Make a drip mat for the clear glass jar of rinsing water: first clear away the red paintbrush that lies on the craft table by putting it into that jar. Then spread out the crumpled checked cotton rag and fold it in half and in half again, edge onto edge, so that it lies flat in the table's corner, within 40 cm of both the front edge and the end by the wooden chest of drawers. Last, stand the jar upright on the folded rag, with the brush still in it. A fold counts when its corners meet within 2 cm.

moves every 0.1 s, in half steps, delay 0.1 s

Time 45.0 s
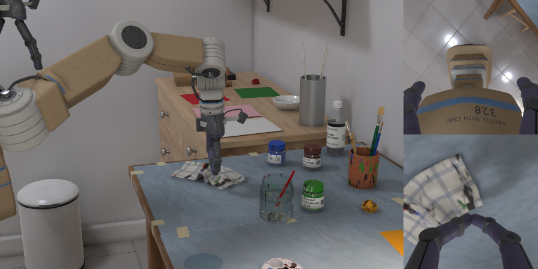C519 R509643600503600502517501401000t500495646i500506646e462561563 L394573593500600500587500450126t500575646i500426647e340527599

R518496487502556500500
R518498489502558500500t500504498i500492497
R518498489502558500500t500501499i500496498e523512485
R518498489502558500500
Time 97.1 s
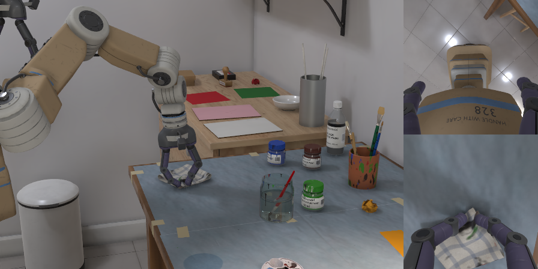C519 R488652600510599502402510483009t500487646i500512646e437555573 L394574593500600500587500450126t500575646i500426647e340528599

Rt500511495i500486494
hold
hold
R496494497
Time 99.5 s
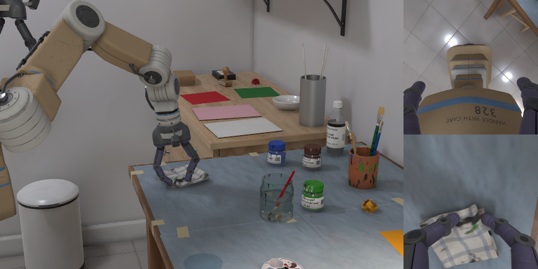C519 R486650603512599502402512483030t500476646i500523647e436552572 L394573593500600500587500450126t500575646i500426647e340527599

R498478498502500502500
R501470494507496507500
R504468488514490512500e529484482
R505474483518488517500e535490483
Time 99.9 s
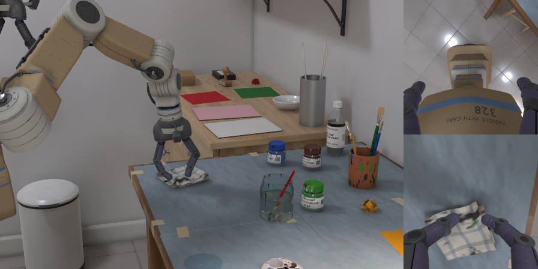C519 R486646602509599506402510482030t500476646i500523647e436549571 L394573593500600500587500450126t500575646i500426647e340527599

R504480484518490517500e536500487
R503486490512492512500e529504492
R501492496505496505500
hold
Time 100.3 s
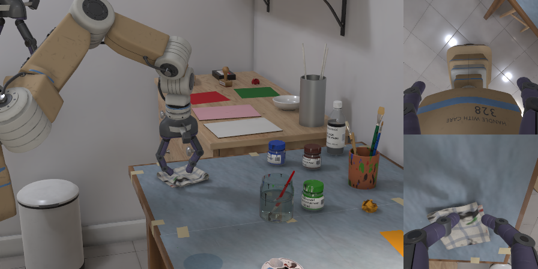C519 R487643600498599516403502476030t500476646i500523647e442548568 L394573593500600500587500450126t500575646i500426647e340527599

hold
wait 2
Re511494492
Rt500499500i500501500e515486484
R501490494498496498500t500487500i500513500
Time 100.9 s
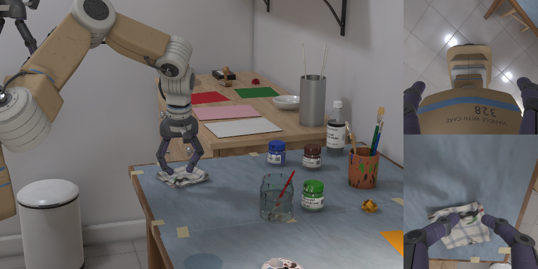C519 R487643600498599516403502476030t500476646i500523647e443547567 L394574593500600500587500450126t500575646i500426647e340527599

R508484485497488493500t500476500i500525500e495502503
R514476478494478489500t500467500i500535500e486508512
R519472470490472486500i500529500e484508512
R523468467490468484500t500484499
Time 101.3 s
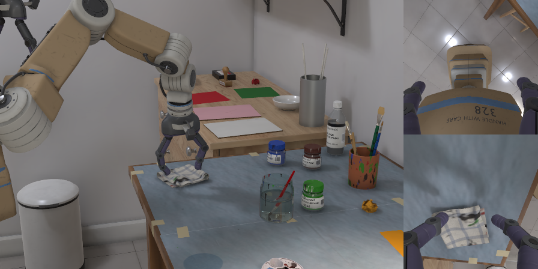C519 R489641597501599514406506468072t500454647i500543647e442546567 L394573593500600500587500450126t500575646i500426647e340527599

R526466464490468484500i500507499
R524466465488468484500
R526468465488468484500
R526470465488468484500
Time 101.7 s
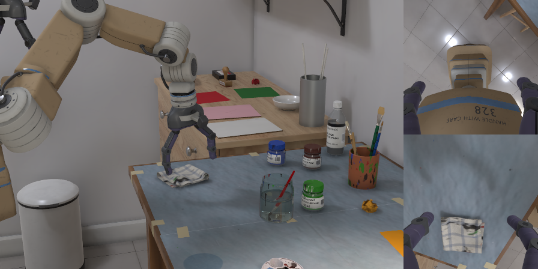C519 R495634590510599508417512446105t500439646i500561647e438545568 L394573593500600500587500450126t500575646i500426647e340527599

R526472465488466484500e490496500
R528474464488466484500e490492497
R528476464490468484500e495490495
R530480462491468482500e495490495
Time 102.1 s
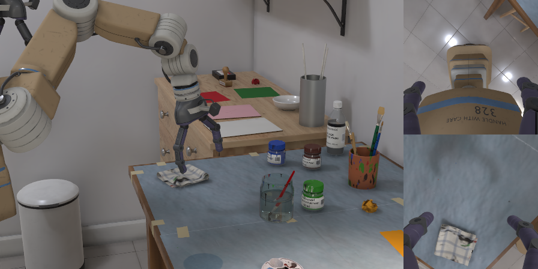C519 R502629583520598504434516426106t500439646i500561647e435544568 L394574593500600500587500450126t500575646i500426647e340528599

R530482462489466482500e497492495
R530486462488466484500e501496496
R532488460488468484500e505494495
R534490461489468482500e507496495
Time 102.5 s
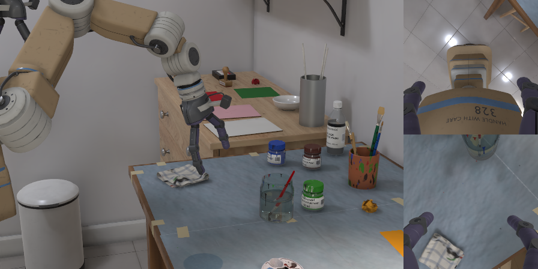C519 R509626575530595502456516412106t500439646i500561647e434541566 L394574593500600500587500450126t500575646i500426647e340528599

R534492461489468482500
R534494461489466482500
R534496461490466484500
R534496461490468484500
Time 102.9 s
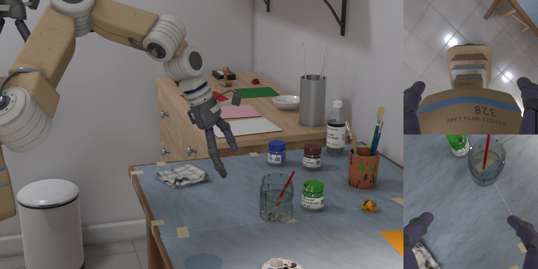C519 R517625567541591504480513403106t500439646i500561647e435541566 L394574593500600500587500450126t500575646i500426647e340528599

R535496459488468484500
R534494461489468482500
R534494461491468482500
R527496468492474487500
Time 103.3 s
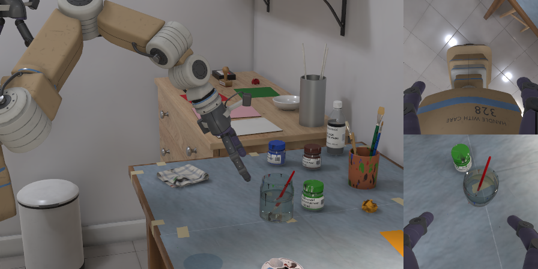C519 R525624559549587508505506400106t500438646i500561647e440543565 L394573593500600500587500450126t500575646i500426647e340528599

R520496475493480491500
R510496485495486493500
R503494492
Re503496496
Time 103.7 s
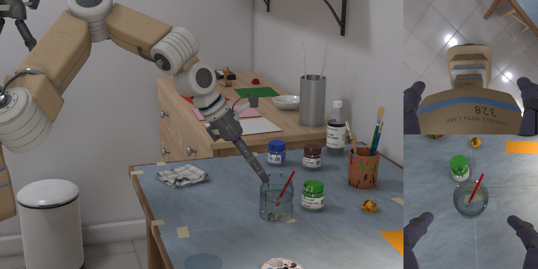C519 R530624554554583512521500402106t500438646i500561647e445543564 L394573593500600500587500450126t500575646i500426647e340527599

hold
hold
hold
hold
hold
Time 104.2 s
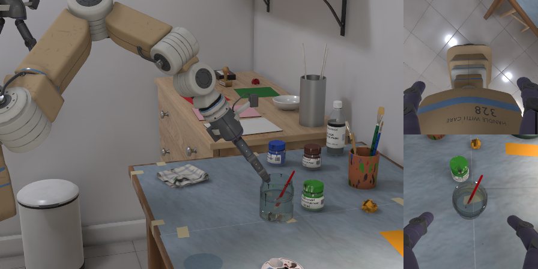C519 R531624553555583512521500402106t500438646i500561647e445542563 L394573593500600500587500450126t500575646i500426647e340527599

R496496501
hold
hold
R500500500t500502500i500499500
R510516503t500507500i500495500
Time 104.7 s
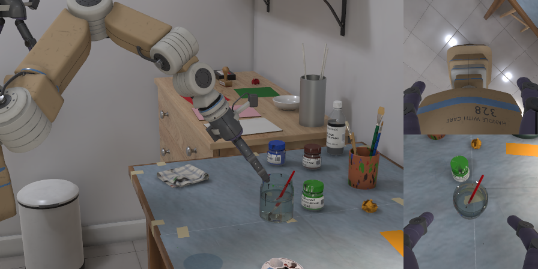C519 R530624554555583512521500402106t500439646i500561647e445543563 L394573593500600500587500450126t500575646i500426647e340527599

R521534505502500500500
R531546507t500504500i500495500
R535548507i500496500
R527540508
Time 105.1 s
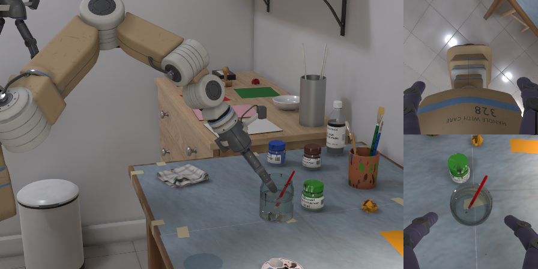C519 R536632555554583512521500402095t500445646i500556647e451547564 L394573593500600500587500450126t500575646i500426647e340527599

R519530505t500501500
R516524504i500494501
R514520502i500499500
R506510501t500503500i500493500
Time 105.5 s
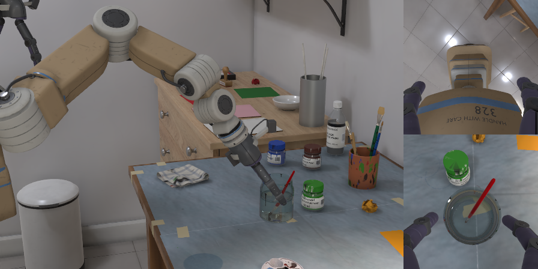C519 R541639556554583512521501402090t500445646i500552647e456554564 L394573593500600500587500450126t500575646i500426647e340527599

Rt500501500i500502500
hold
Rt500499500
hold
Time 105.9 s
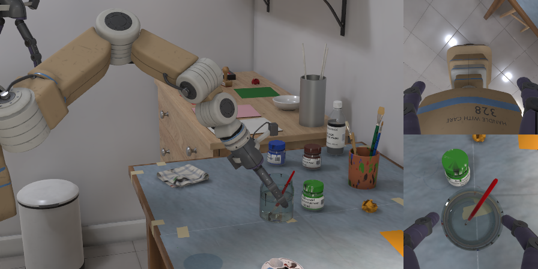C519 R541640556554583512521501402089t500447646i500553647e457555564 L394573593500600500587500450126t500575646i500426647e340527599

hold
R498496498
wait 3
Rt500514500i500489500
hold
Ri500489500
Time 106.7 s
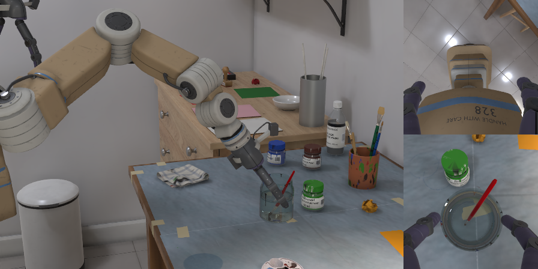C519 R541640556554583512521501402080t500453646i500549647e457555564 L394573593500600500587500450126t500575646i500426647e340527599

Rt500499500i500496500
Rt500496500i500494499
Rt500505500i500481498
R498496500t500516498i500469494
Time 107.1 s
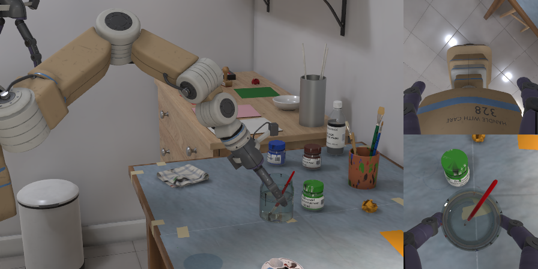C519 R541640556554583512521501402072t500455646i500543647e457555564 L394573593500600500587500450126t500575646i500426647e340527599

Rt500520498i500468493
Rt500526496i500466491
Rt500526495i500466490
hold
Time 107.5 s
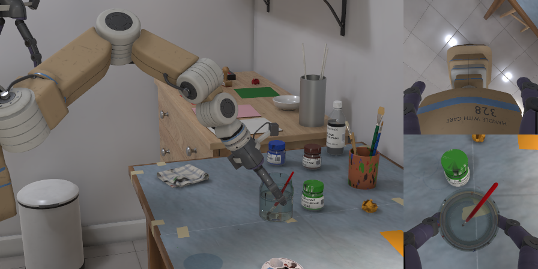C519 R542641556554583512521501402067t500456646i500539647e458555564 L394573593500600500587500450126t500575646i500426647e340527599

Ri500465490
hold
R496484497
R496464497
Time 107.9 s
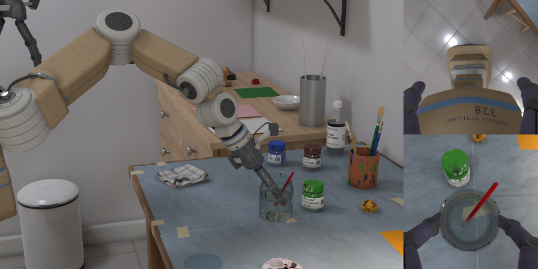C519 R541640556554583512521501402067t500456646i500540647e457555564 L394573593500600500587500450126t500575646i500426647e340527599

R493446503500498498500e487468490
R486438512500494498500
R474448524500486500500
R460468536500478500500
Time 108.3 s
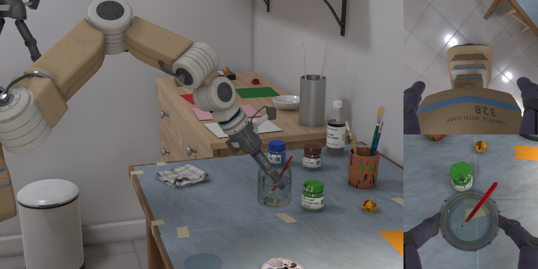C519 R540631558554583514524500403067t500457646i500540647e454549563 L394573593500600500587500450126t500575646i500426647e339528599

R448484551500472500500
R440492560500468500500t500523496
R438494563500466500500
R435494565500462500500e470492510
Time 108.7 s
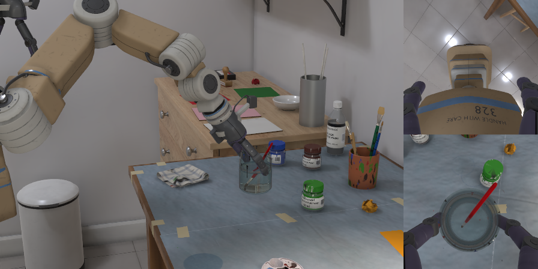C519 R529628569550583525544500410067t500456646i500540647e447547565 L394573593500600500587500450126t500575646i500426647e340528599

R436494563500464500500e473490506
R435494565500464500500
R433494565500464502500
R436494563500464502500
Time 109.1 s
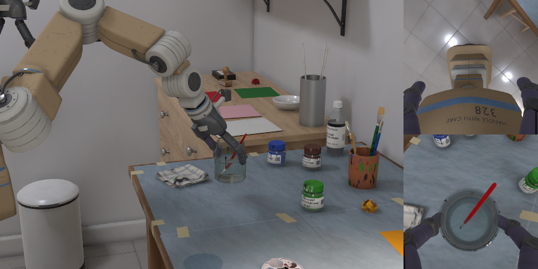C519 R516628584542583537566500425067t500456646i500539647e439545567 L394573593500600500587500450126t500575646i500426647e340527599

R435494565502462500500e483486495
R435494565502462500500e490474484
R435492565502464500500e492476485
R438494561500466500500e493486491
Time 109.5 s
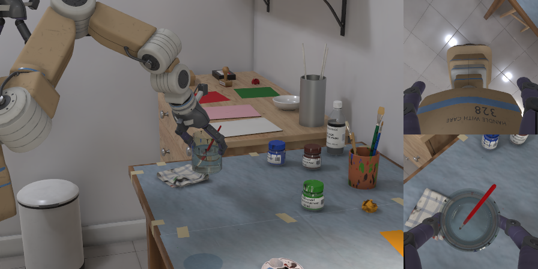C519 R502628598531583547584500445067t500456646i500539647e434542567 L394574593500600500587500450126t500575646i500426647e340527599

R443494558500468500500e497492493
R452496547500474500500e501496496
R462500537502480500500e506500499
R472510526500486500500e510506503
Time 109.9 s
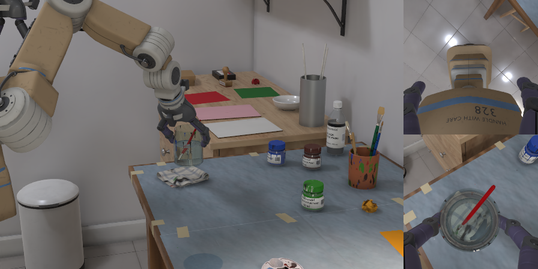C519 R492628609520583552593500464067t500456646i500539647e432540565 L394573593500600500587500450126t500575646i500426647e340528599

R481520517500490500500
R489528506
R494528501
R496518499
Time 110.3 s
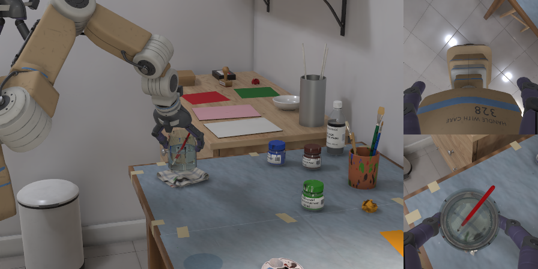C519 R488634613517583553595500469067t500456646i500539647e433542567 L394574593500600500587500450126t500575646i500426647e340527599

R498512500
R496510497
R496512497
R498512498
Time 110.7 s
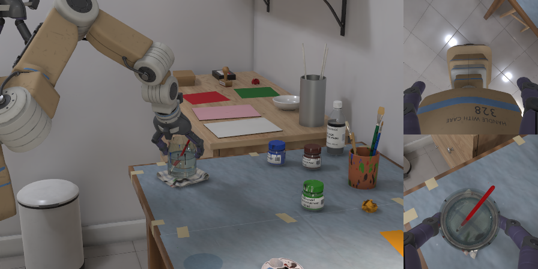C519 R488638613517583553595500469067t500456646i500539647e434544568 L394573593500600500587500450126t500575646i500426647e340527599

R498508498
hold
hold
Rt500518498i500473494
